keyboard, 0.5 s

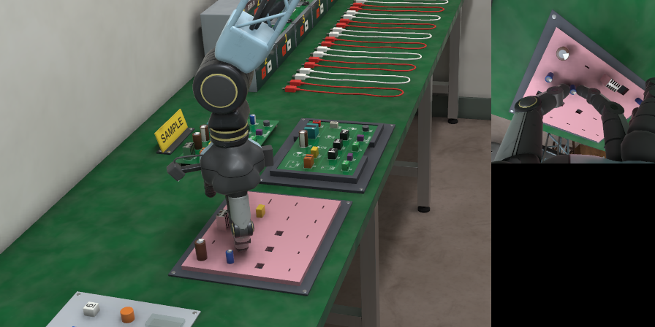R -73 709 1154, -1 100 5, -16 -5 98, 11, tips 0 -18 176, 30 124 157, 0 16 179, -30 125 157. Camera 736, -4 45 89, 100 9 0

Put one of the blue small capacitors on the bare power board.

> x11 thumb 0 1 -2 index 0 -7 7 middle 0 -3 -2 ring 0 -11 8
